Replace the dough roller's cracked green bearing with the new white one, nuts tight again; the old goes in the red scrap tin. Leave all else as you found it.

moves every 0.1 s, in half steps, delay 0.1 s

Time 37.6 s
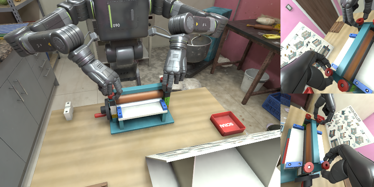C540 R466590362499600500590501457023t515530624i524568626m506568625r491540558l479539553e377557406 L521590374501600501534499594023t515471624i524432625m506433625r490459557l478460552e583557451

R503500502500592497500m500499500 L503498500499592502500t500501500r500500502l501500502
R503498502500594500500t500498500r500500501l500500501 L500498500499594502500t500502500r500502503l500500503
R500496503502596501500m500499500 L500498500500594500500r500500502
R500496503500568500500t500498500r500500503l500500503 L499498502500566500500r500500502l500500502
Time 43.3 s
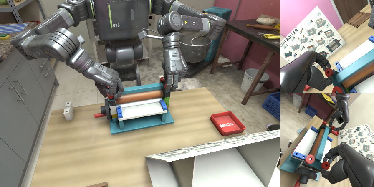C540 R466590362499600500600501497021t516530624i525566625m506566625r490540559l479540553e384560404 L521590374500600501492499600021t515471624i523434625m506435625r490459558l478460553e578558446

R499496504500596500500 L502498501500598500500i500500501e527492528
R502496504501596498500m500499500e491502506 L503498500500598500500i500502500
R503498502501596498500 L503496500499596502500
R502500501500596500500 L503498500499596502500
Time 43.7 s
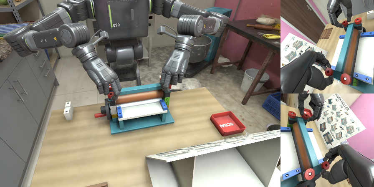C540 R466590362500600501573501432022t516529624i524566625m506567625r490540559l479540553e376558407 L521590374501600501560499580022t515471624i523433625m506434625r490459558l478460553e584557452

R502498501499598502500 L500498500499598502500
R502496504500588500500t499498500i499498500m501498500r500500508l500499506 L499498502499590502500t500499500i501500500m500503500r500501508l501501507
R502496504500552500500t500503500i499499500m500499500r500500507 L500496503499554502500t500496500i500502500m500501500
Rt500511498i499496499m500496499r499501503l500500503 Lt501489497i499505499m500504498r500500504l501500503
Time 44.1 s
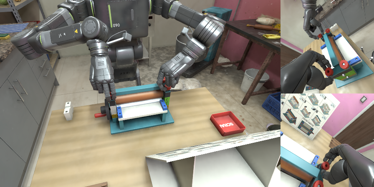C540 R467590362501600500517500401022t515528624i524565625m506565625r491539563l479539556e385559403 L521590373500600500597500526021t515470624i524433625m506435625r490460562l479461557e578558446

Rt501518495i499493498m500492497r500500497l501501498 L500498503500500500500t501484495i499508498m500506497r500500497l500500497
R498498503499490502500t501514495i499494498m500493497r500500497 L498498503500488500500t501489496i499506498r500500497l501500497
R499498502500456500500t501514496i499493498m500491497r500500497l501501498 L498496503501456498500t502489497i499508498m500506498r500500497l501500498
R497498500500424500500t501515496i499493498r500500497l500500498 L498496503500424497500r500500497l501499498
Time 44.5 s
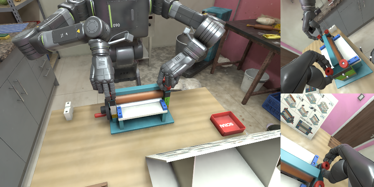C540 R467590362500600500521500402018t516531623i523564625m506565625r490540562l479540556e386559402 L521590373500600501595500531018t514468624i524434625m506435624r490460562l479461556e577558445

R496498502500412500500l500500498e453494520 L498496503498412499500t502488496m499506498l500500498e538488536
R497498500500410500500t500517494i499492498m499491496r500501497l500500498 L499496504499410502500t502484495i499508498m499507498r500500497l500500498
R499498502501410498500l500501498 L499496502499410502500t503482494i499509498m500508498l500500498
R497498500500410497500r500501498l500501498 L499496502500410500500m500508497r499499498
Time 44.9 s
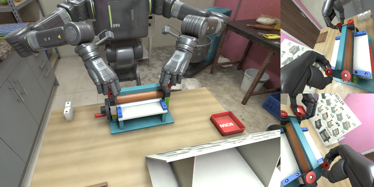C540 R467590362499600500576501435017t517532624i523564625m506564625r490540559l479540553e377558406 L521590374500600500557500582017t514468624i524435625m506436625r491460559l479460553e584557452

R498498499500408497500l500501498 L496498502500406500500t502482494i499510497m500508497l500499499
R500498500500410500500t500513496i499493498m500493497r500501499 L496498502500408500500t501486496i499508498m500506498r500499499
R500498500500442500500t500505499i500497499m500497499l500500501 L497496500499442502500t500494498i499503499m500502499r501500500
R499498502498482499500t500499500i500501500m500501500r500500501 L500498500500484500500t501500500i500499500m500499500l500501501
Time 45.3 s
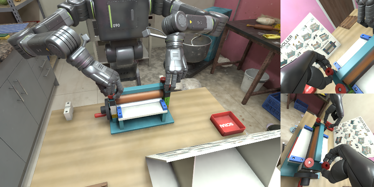C540 R467590362500600500600500494017t516532624i523564625m505564625r490541557l478541551e381559405 L521590374500600500495500600017t515468624i524435625m506437625r490459557l479459552e581556449

R498498503500532500500t500499500 L499498502501532498500t501500500i500498500m500498500r500501501
R498498503500572500500t500499500i500502500m500502500 L500498503501570498500t501500499i500497500m500497500
R500498503500590500500 L502498501500588500500t500501499i500497500
R502498504500590500500 L502498501499592502500
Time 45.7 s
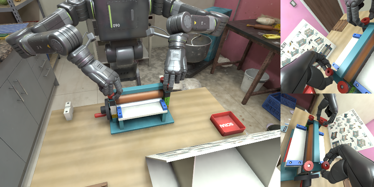C540 R466590362500600500593500464022t517530624i524566625m505566625r491541558l478541553e378559406 L521590374501600500526499597022t515470624i524433625m506434625r491460558l478460553e583556450

R502498504500590500500 L503500500500590503500i500500501
R502498504500590500500 L503498500502590501500t500502500i500501500r500500502l501500502
R502498501500592500500e537492480 L500498500500592500500t500502501m500499501l501500504
R502498501500594500500 L500498500499594502500t500502501r499499504l500501503
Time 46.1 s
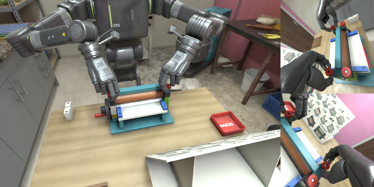C540 R466590362500600500550500413022t517529624i524566625m505567625r491541558l478541553e378558405 L521590374501600501581499559024t515472623i524432626m506434625r491460559l479461554e583557450

R500496503500568500500 L499498502499568502500r500500504l500500502
R500496503499528502500 L498498503499528502500r500500503l500500502
Rt500501499i500499500 L499496504r500500502
Lr500500502l500500502
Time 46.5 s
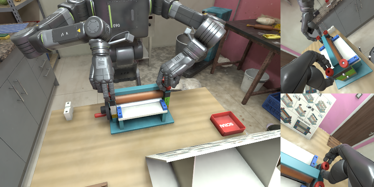C540 R467590362500600500512500401023t516528624i524566625m505567625r491541558l478541553e386557402 L521590373499600500597501523026t515474624i524432625m506433625r490460563l479461557e577558444

Lr500500502
hold
Rt501501500 Lt500496500i500504500m500504500l500500501
Lt500497500i500501500m500502500
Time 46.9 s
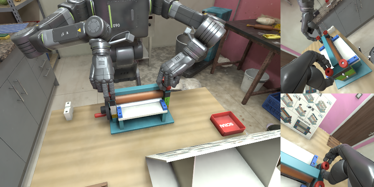C540 R467590362500600500513500401022t516529623i524566625m505567625r491541558l478541553e387557402 L521590374499600500597501523026t515473624i524432625m506433625r490460565l478461559e577558445

L499498502501498498500t501490498i499504499m500505498r500500499l501500499
Lt501485496i499507498m500507497r500500497l501500497
L500498503498488499500t502482494i499509497m500509496
Rt501502500 L500498503498456499500r500500497l501500497e528494526
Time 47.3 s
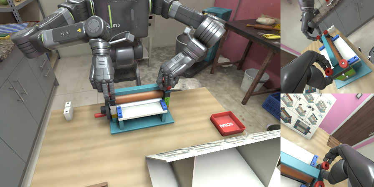C540 R467590362500600500513500401022t516529624i524566625m505567625r491541558l478541553e387557402 L521590373500600501597500525018t515469624i524435625m506435625r490460564l479461557e577558444

R500498503 L500498503500428500500t501483494i499509497m499510496r500500497
L500496503499416502500i498509498l501500498
L499498504499424502500t500489497i499506499m500506498l500500499
L499496502499458502500t500498500i500501500m501501500r500500501l500500501
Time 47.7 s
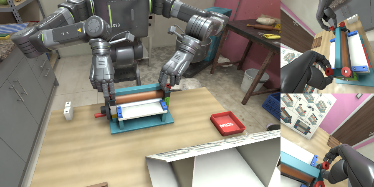C540 R467590362500600500513500401022t517529624i524566625m505567625r491541558l478541553e387557402 L521590374500600500572500570018t516468624i524435625m506436625r491460561l480461555e583556451

Ri499499500 L500498500500498500500t500501500i500499500m501499500
L499500502500542500500t500501500m500498500
L499500502500572500500i500499500
L500498500500584500500
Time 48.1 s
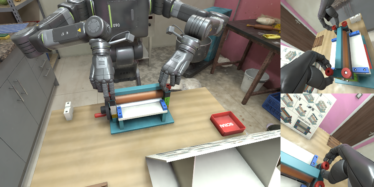C540 R467590362500600500513500401022t516529624i523566625m505567625r491541558l478541553e387557402 L521590374500600500578500562022t516470624i524434625m507433625r491460562l479461556e584556451

L499496502500578500500
L499496502500546500500i500500499
Ri500499500
hold
